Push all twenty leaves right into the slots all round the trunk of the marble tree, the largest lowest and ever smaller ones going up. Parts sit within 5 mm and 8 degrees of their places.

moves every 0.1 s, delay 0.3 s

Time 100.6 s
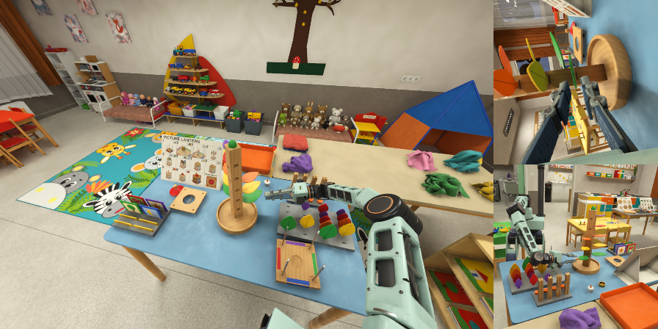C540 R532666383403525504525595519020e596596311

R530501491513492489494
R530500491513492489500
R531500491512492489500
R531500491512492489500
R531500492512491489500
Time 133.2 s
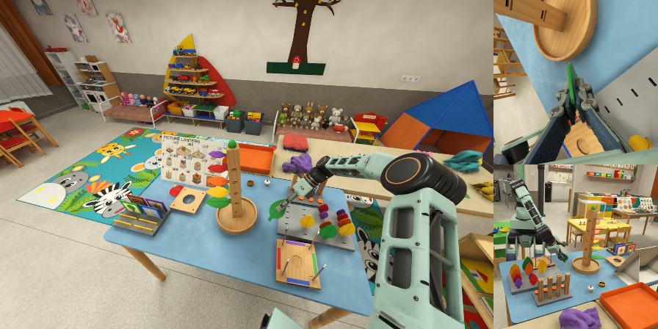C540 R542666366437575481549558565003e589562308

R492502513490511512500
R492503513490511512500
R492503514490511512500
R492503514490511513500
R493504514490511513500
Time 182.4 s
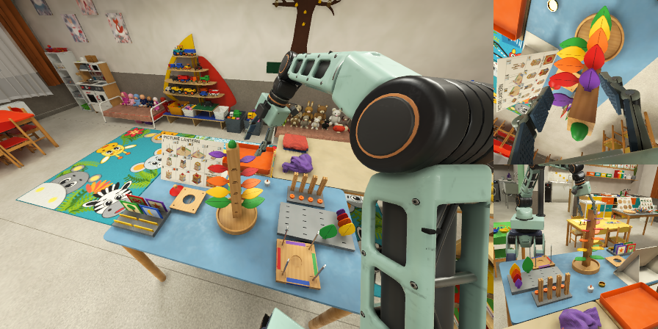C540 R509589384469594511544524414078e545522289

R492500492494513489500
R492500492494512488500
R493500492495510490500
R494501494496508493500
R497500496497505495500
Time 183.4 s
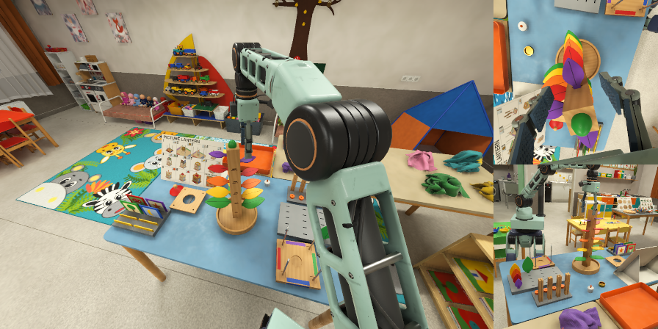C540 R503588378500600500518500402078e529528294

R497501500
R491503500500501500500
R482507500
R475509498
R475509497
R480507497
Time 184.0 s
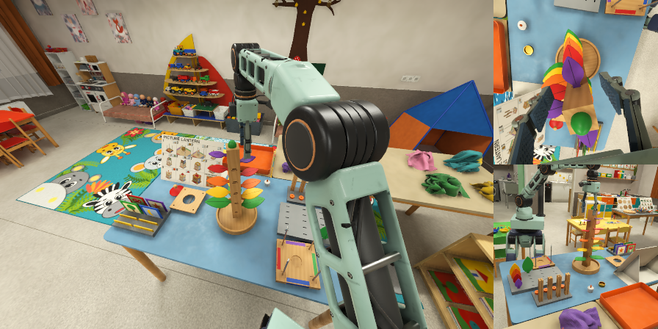C540 R500589378500600500517500401078e527530295

R487505498
hold
hold
R500500500500500501460
R500500500500500501460
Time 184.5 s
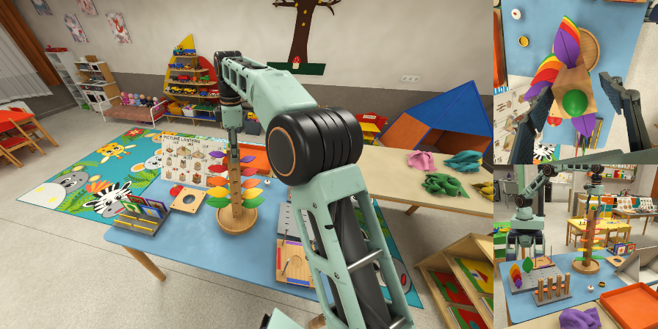C540 R490593377500600500517500401078e523531295

R500500500500500500460
R500500500500500500460
R500500500500500500460
R500500499500500500490
R500500499500499500490
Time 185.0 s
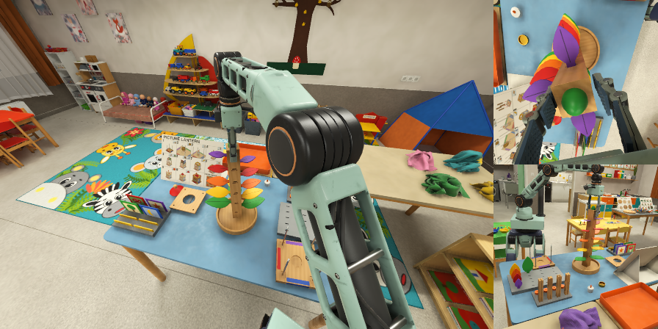C540 R490593377500600500517500401048e523531295

R500498499500497500490
R500496499500492500500
R500495499500485500500
R500495499500479500500
R501495499501476500500
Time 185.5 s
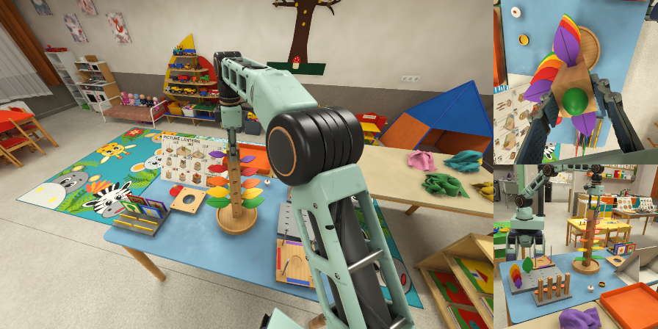C540 R490593377500600500517500401048e523531295

R501494499501474500500
R501494500501473500500
R500494500501472500500
R500494499501472500500
R500493499501472500500
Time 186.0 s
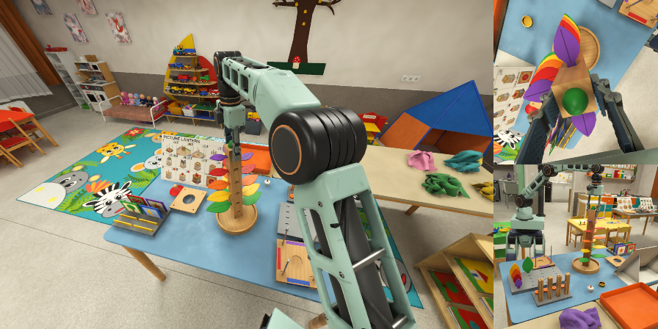C541 R490592376500600500552500415048e525531296

R501493499502473500500
R500493499502473500500
R500493498501473500500
R500492498501473500500
R501492498501476500500
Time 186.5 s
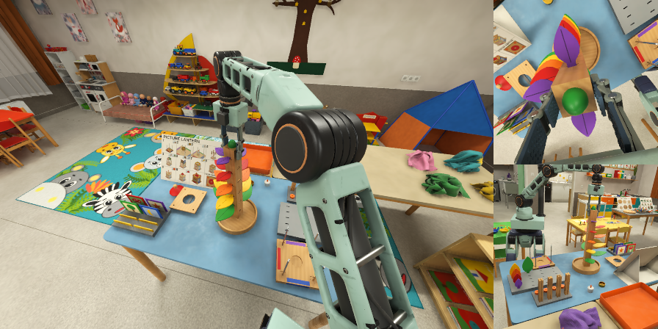C541 R490592376500600499588500453048e526531296

R501492499501480500500
R500494499501485500500
R500496498501490500500
hold
R501496498
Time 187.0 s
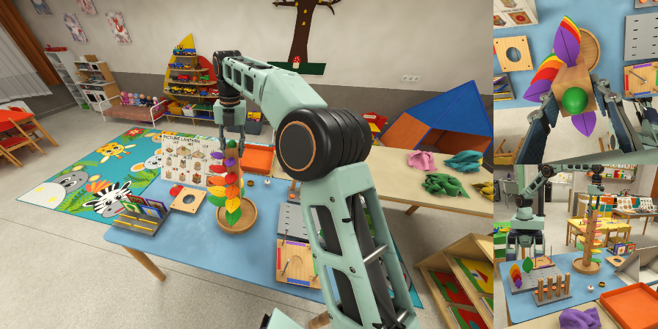C541 R490592377500600500600500497048e528532297

hold
hold
R501499498500500500500
hold
hold
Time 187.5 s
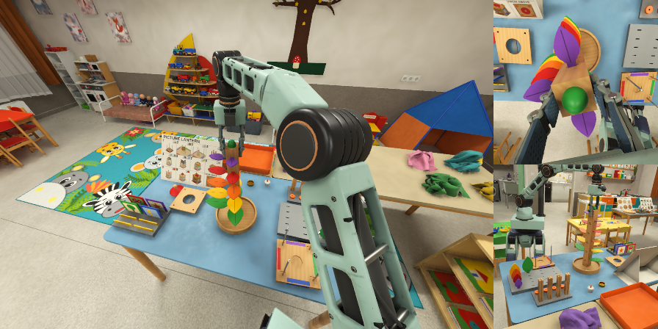C541 R489592377500600501600500507048e528531297

hold
R500499499500500500500
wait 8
R500500499500500500530
hold
hold
hold
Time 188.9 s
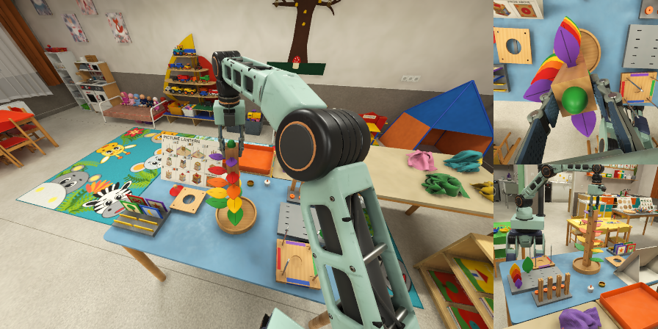C540 R489592377500600501600500507048e528532298

hold
hold
R501497496
R502493486499501500500
R504491476499499500500
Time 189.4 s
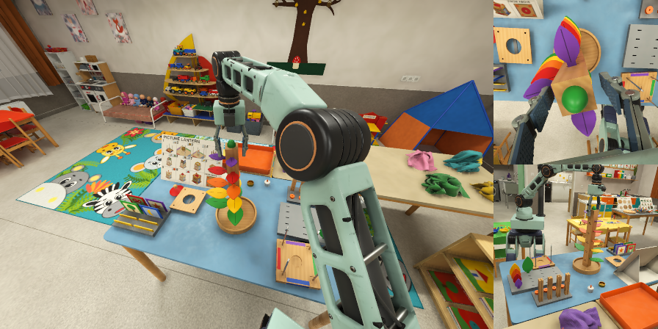C540 R489592377500600501600500507078e528532298

R504494469500496500500
R506501463500492501500
R511509456499487501500
R521515456499484501500
R530518462500483501500
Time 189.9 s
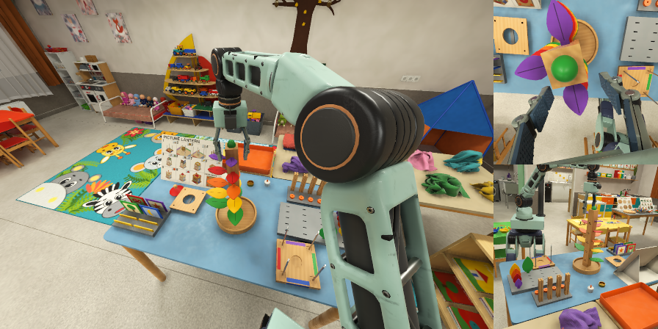C540 R491590366499600500599501511078e531523289

R539521472500483501500
R544522481500484501500
R548523489500485501460
R548523493500486502460
R548523495501486502460
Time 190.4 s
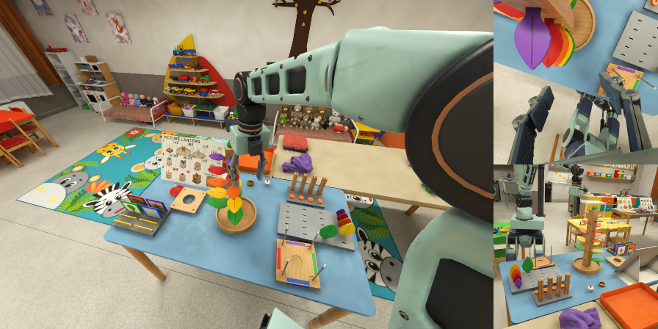C540 R506599347497600500592503540078e542510269

R548524496501486501460
R548524497501487501460
R548526498502487501473
R549526498502486501500
R548526498502486501500
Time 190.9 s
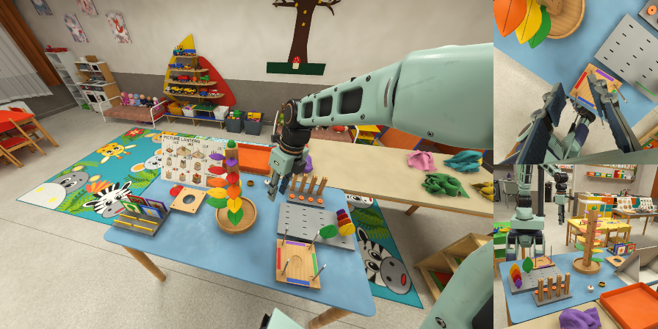C540 R535613343492600500576506565027e550508263

R548527499502487501500
R547528499502487501500
R546528499502487501500
R546529499502487500500
R546529499503487500500
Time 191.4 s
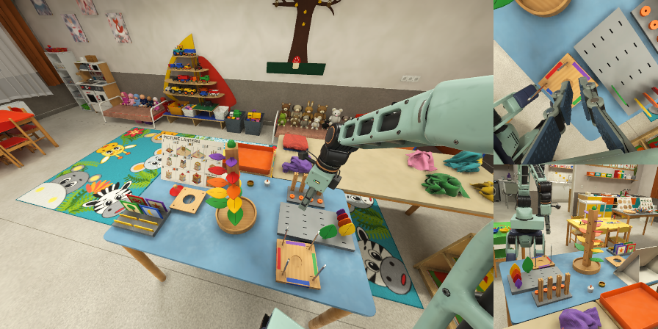C540 R562628342488599501557506582014e560511268

R545529499503488500500
R545530498503488500500
R543530498503488500500
R539527498502489500500
R529520499502492500500
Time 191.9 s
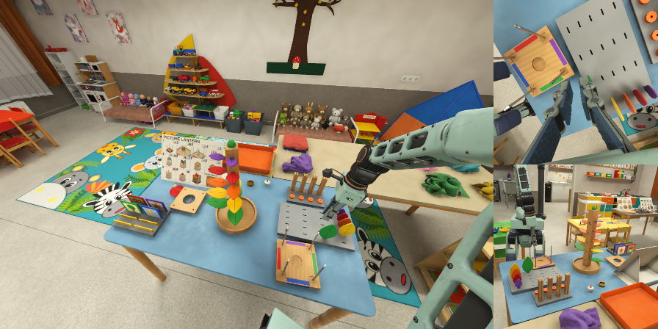C540 R586645341485599502535503594014e576518275

R518513499502495499500
R508505499
hold
hold
R500500500500500500500
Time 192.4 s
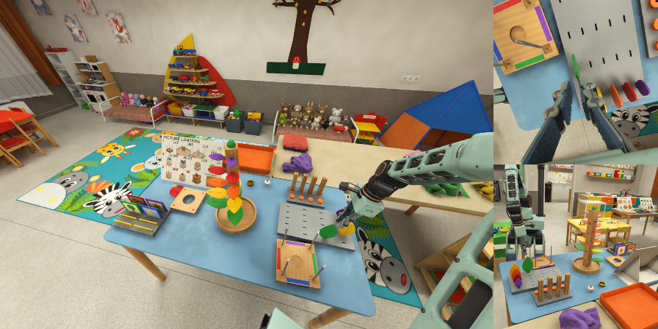C540 R600654341484599503522500598014e586525278

hold
hold
R497507503
R495515505
R494526504499499500500
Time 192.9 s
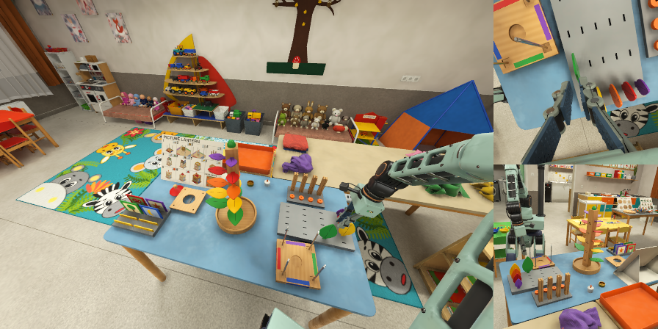C540 R600654341485599503522500598014e586525278

R494533502
R495534501
R496530501
R497523501
R498516501
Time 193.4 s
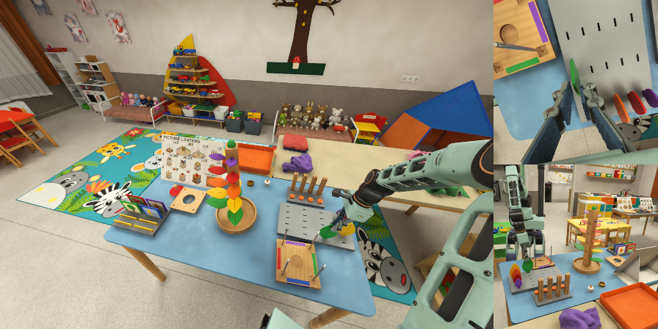C540 R597667342484599502521501598014e588531284

R499508500
hold
hold
R500500500500500500486
hold
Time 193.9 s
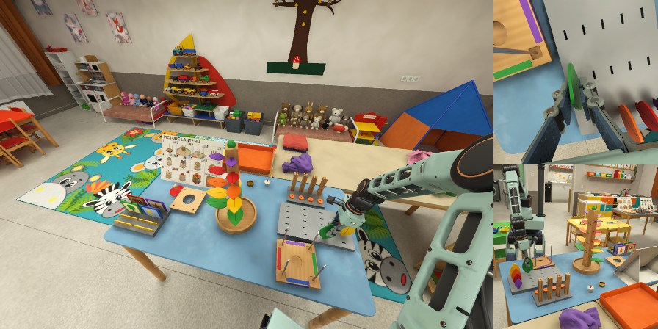C540 R596676342485599502521501598014e591537289

hold
hold
hold
hold
R500498500
R500491500
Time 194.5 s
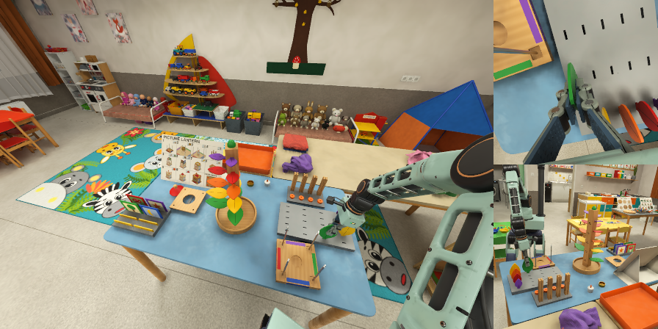C540 R596676342485599502521501598003e591537289

R499483500500501500500
R496481501499502501500
R493485503497503503500
R487491507495506507500
R480496510493509510500
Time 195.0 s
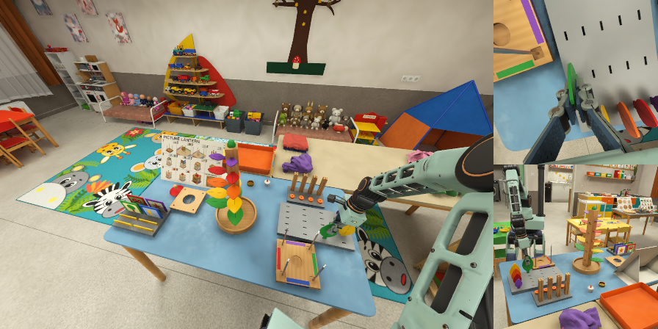C540 R596672342485599503522501598003e590534287

R476500512492511511500
R475501512491512512500
R475502512491512512500
R476502512492512512500
R476502512492512512500
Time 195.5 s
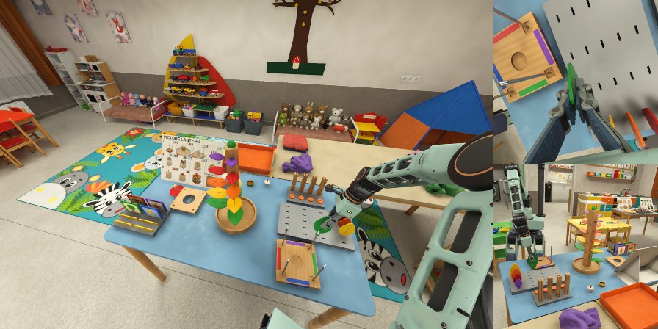C540 R587668346472596495534514593003e590537290

R476502512492511512500e503521514
R476503513491511512500
R476503513491512512500
R477503513491512511500
R477502513492511512500
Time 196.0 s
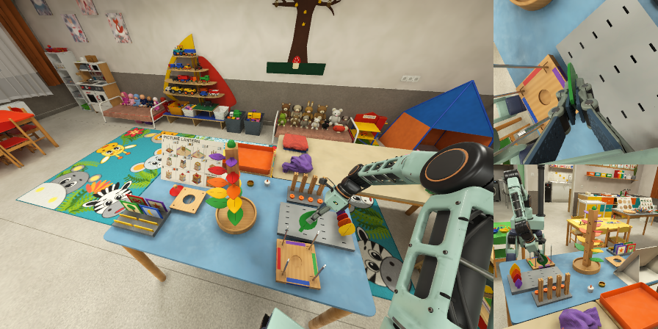C540 R572669354448585488548541578003e593551300

R477502513492511512500
R478502513491512512500
R478502514491511512500
R477502514491511512500
R477502515491511512500
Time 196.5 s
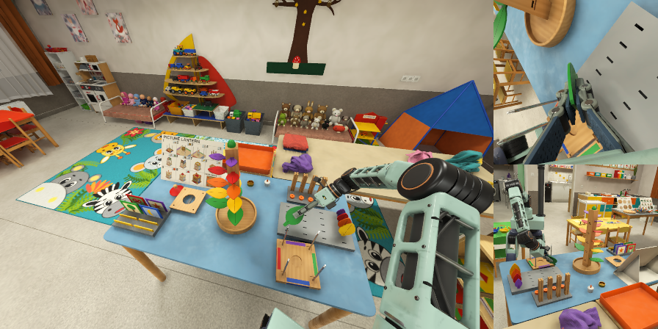C540 R561670360430571487552561560003e595562304

R478502515491511512500
R479503514491511512500
R479504515491511512500
R478504516490511512500
R478505516490511512500
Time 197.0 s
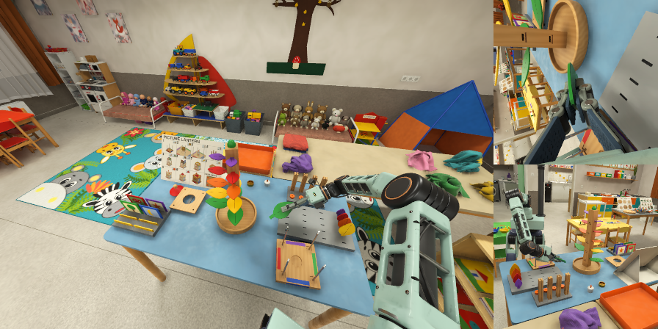C540 R547671368414550493545583534003e596579309

R479505515491511512500
R481504514491510511500
R485503512493508509500
R489503509495506506500
R495502504498503503500
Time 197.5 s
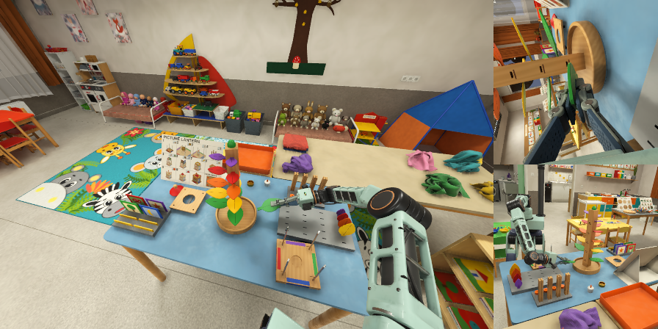C540 R535674376404529504529595509003e596593311

hold
R500500500500500500500
hold
R498500500
R490501498
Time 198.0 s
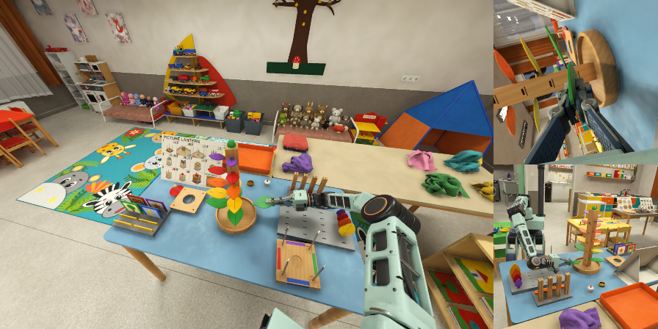C540 R531675380403522509522597502003e595597311

R481502496500500501500
R474504495
R473504495
R479504497500499500500
R486503499
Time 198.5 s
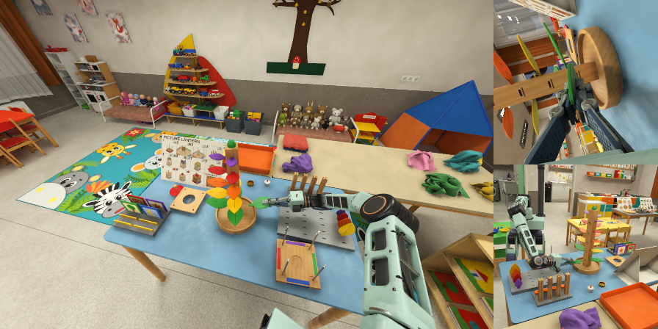C540 R524676378403521509521598501003e594596312

R489502499
R490502499
R492502499
R493502499
R493502499
